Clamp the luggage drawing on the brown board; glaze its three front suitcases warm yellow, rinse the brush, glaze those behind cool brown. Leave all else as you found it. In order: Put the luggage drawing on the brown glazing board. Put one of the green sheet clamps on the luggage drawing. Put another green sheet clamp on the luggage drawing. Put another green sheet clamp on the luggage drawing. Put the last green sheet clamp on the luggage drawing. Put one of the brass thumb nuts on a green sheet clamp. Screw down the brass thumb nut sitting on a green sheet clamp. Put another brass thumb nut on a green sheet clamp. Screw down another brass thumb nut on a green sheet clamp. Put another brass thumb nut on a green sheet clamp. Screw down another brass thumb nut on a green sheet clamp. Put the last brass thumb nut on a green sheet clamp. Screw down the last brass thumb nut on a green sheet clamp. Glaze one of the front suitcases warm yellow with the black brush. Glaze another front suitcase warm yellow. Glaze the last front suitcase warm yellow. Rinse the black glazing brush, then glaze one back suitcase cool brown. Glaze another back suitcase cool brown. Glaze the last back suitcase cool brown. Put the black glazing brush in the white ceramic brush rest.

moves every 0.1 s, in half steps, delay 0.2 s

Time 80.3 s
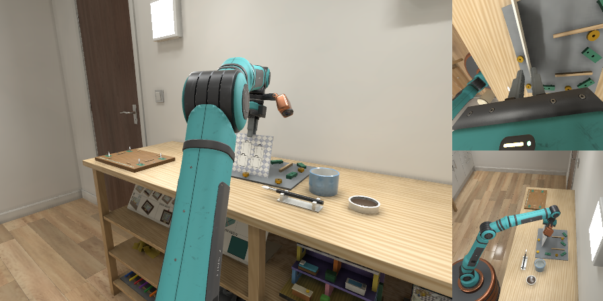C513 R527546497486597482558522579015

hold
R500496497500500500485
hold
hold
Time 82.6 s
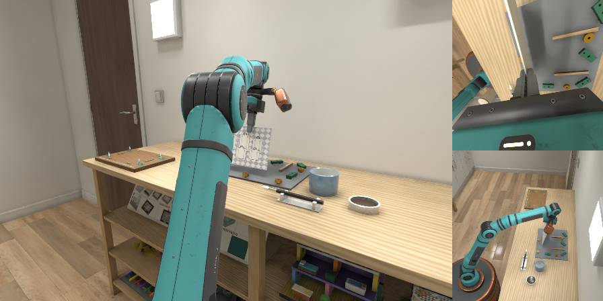C513 R524541501486597482558523579002

B494553500
B494559500
B494564500
B493568501
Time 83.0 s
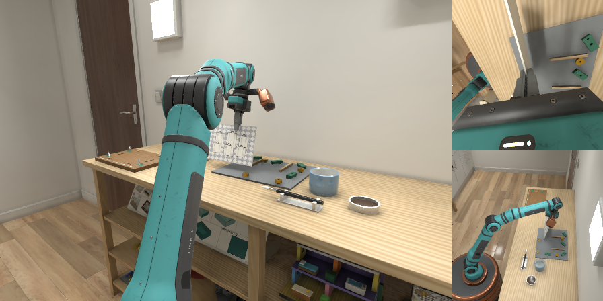C513 R509541517486597482558523579002

B493570501
B493570500
B493568500
B493565500
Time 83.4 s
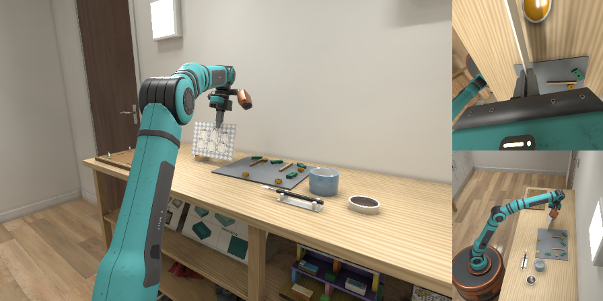C513 R489541539487597482557523579002

B494560501
B495554501
B496546500
B496537500
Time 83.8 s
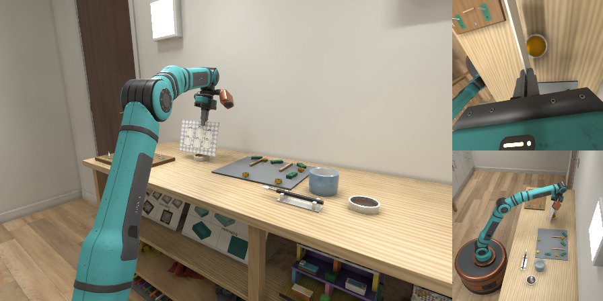C513 R474541556487597482557523579002

B497527500
B498517500
hold
hold
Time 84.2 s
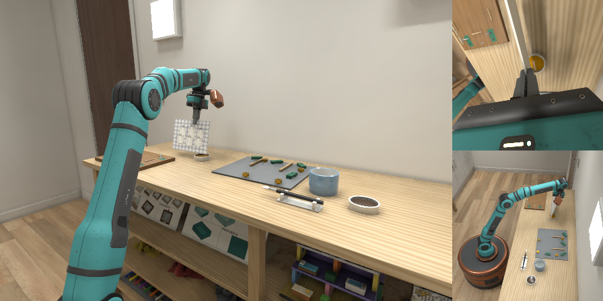C513 R464541567487597482557523579002

hold
hold
hold
hold
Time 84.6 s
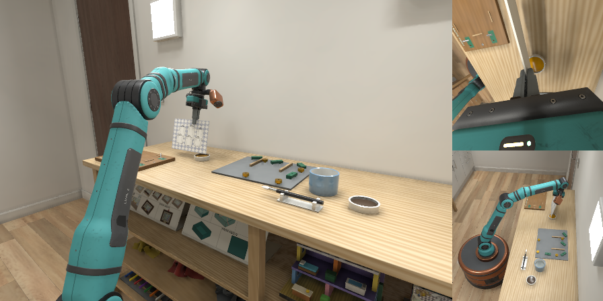C513 R463541567486597482557523579002

hold
R494488495
R485478493
R464464487
R441456479
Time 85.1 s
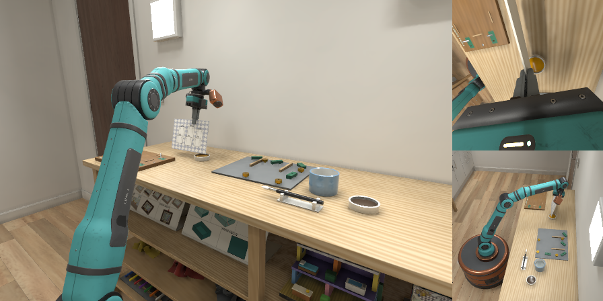C513 R463540567486597482557523579002

R411458471
R390466465500502500500
R376478461
R373486458
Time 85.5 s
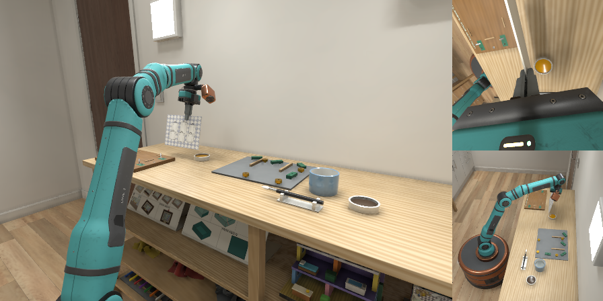C513 R450534563487597482558522579002

R373490458
R371494460502502501500
R371494460
R371496460
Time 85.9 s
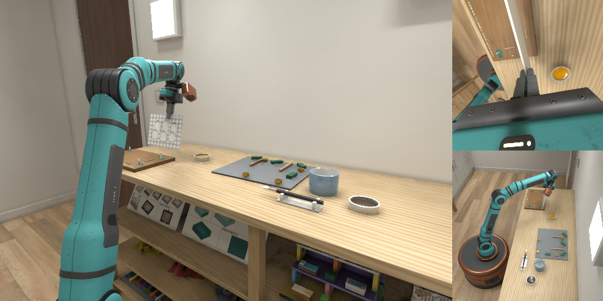C513 R429532557487597482558522578002

R371498460500502500500
R371502460
R374510459499502502500
R380518461
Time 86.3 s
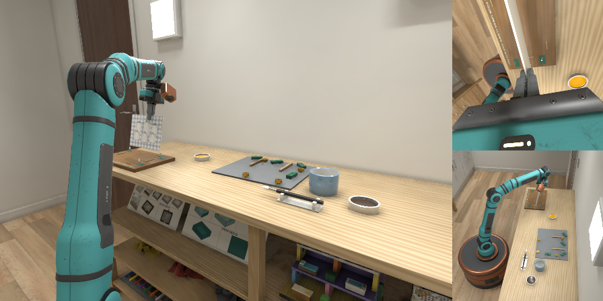C513 R407532551487598482559522577002

R395532465
R415540472
R444542481
R469534488
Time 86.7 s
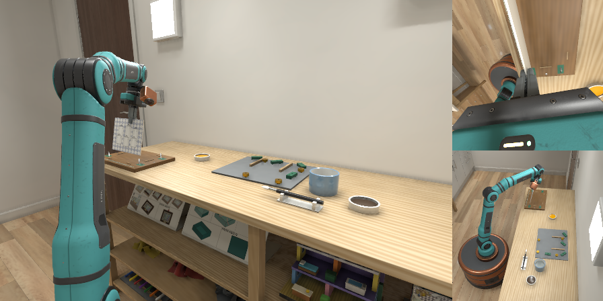C513 R389537545486597482560523577002

R488520493
hold
R500500497
hold
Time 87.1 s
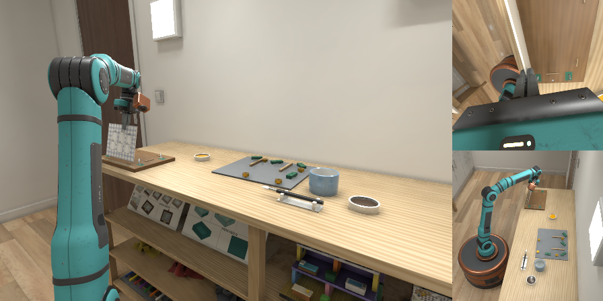C513 R385542544486597482560523577002

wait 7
R500502497501502498500
R500510497
R500514497
R500514500
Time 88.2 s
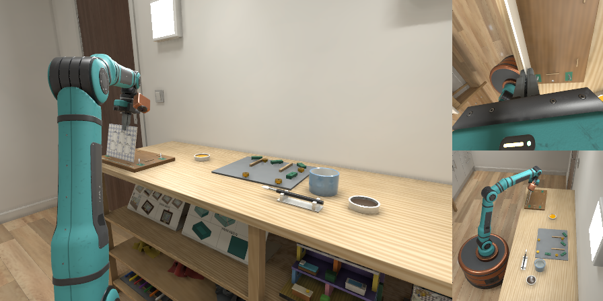C513 R385543544486597482560522577002

R500508500
R500504500500500500514
R500500497500500500500
hold
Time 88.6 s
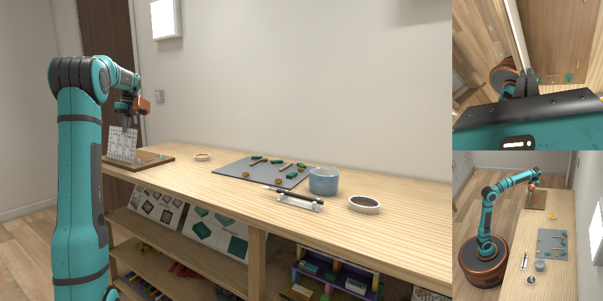C513 R385545544486597483560522577002

hold
R501496498
R506498505
R511500511
R515502517500500500503
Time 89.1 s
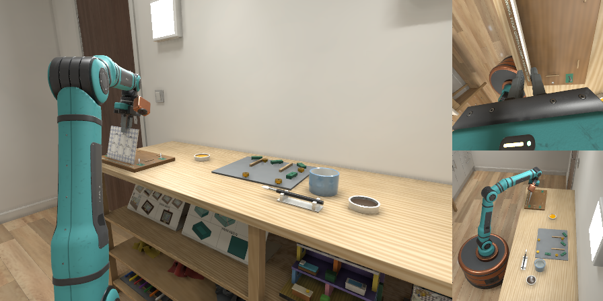C513 R385546545486597482560522577016

R515502517
R515504517
R515504517
R515506517
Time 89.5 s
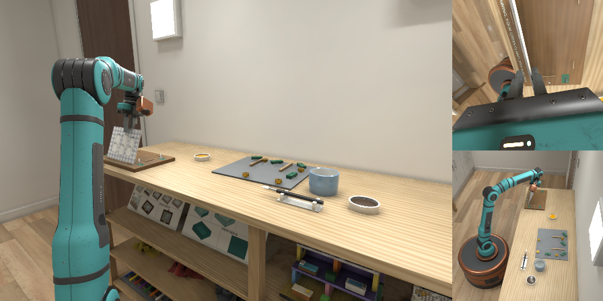C513 R388546548486597482560523577019

R513506516
R513506516500500500503
R513506516
R515508517
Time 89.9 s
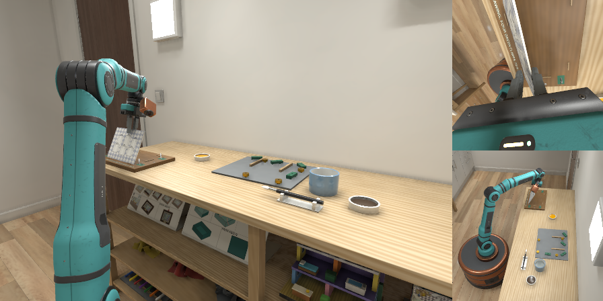C513 R390548551486597482560523577022

R515508517499500502500
R515510517
R514510514498500503503
R513512513
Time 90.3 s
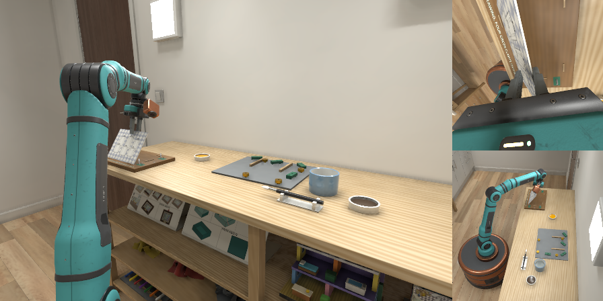C513 R393550554485597481560524576022

R513512513
R513512513499500502500
R511514511
R510514510497500500500
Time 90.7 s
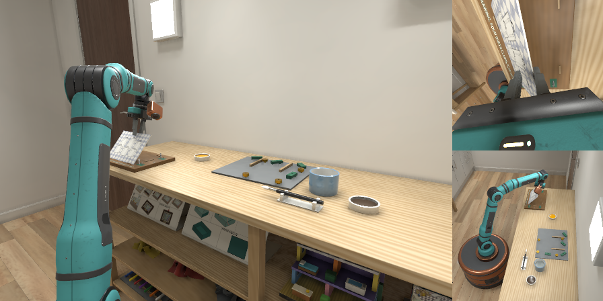C513 R395552557484597480560525576026

R510514510497500500504
R508516509
R508518509499500502500
R508520509499500502500
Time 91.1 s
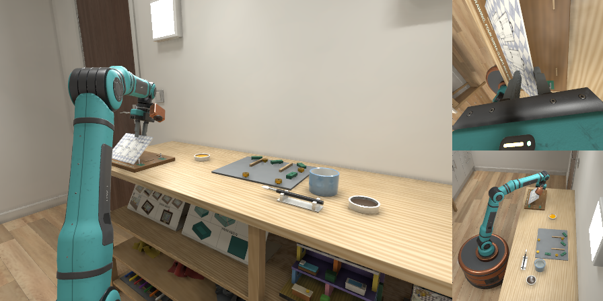C513 R397555559484596479560527576030

R508520509498500503500
R508520509
R507520508499500502503
R508520506499500502500
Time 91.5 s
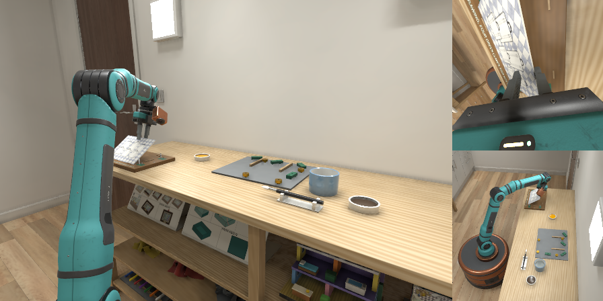C513 R398559561483596478559528575030

R506522505
R506522505499500502500
R505522504499500502500
R505522504496500502500
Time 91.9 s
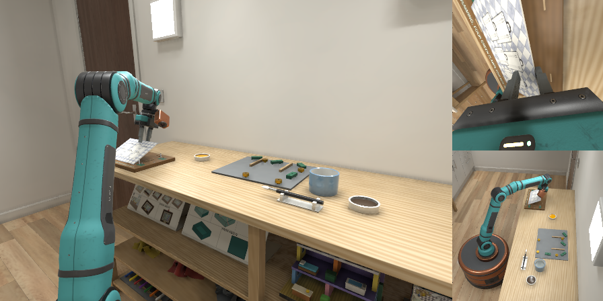C513 R399563563482596477559529575033

R505522504496500502503
R503522502
R503520502499500502500
R503520500
